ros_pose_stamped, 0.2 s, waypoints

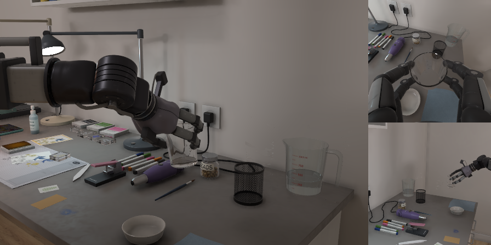R 134 -660 240, 66 -47 -59, -51 -85 12, 56, tips 19 -38 146, 18 35 146, -18 34 146, -18 -36 146. Camera -660 -611 474, 97 -7 -25, -7 -100 -1
pose: {position: {x: 0.1342, y: -0.6604, z: 0.2396}, orientation: {x: 0.865, y: -0.212, z: 0.422, w: 0.171}}
gripper: {position: 0.0565}
thumb: {thumb_x: 0.0188, thumb_y: -0.0376, thumb_z: 0.1461}
index: {index_x: 0.0184, index_y: 0.0349, index_z: 0.1461}
middle: {middle_x: -0.0184, middle_y: 0.0335, middle_z: 0.1461}
ring: {ring_x: -0.0184, ring_y: -0.0355, ring_z: 0.1462}

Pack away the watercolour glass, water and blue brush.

pose: {position: {x: 0.1269, y: -0.6027, z: 0.2360}, orientation: {x: 0.869, y: -0.213, z: 0.427, w: 0.129}}
gripper: {position: 0.0416}
thumb: {thumb_x: 0.0186, thumb_y: -0.0113, thumb_z: 0.1400}
index: {index_x: 0.0184, index_y: -0.0044, index_z: 0.1329}
middle: {middle_x: -0.0184, middle_y: -0.0046, middle_z: 0.1327}
ring: {ring_x: -0.0184, ring_y: 0.0049, ring_z: 0.1321}
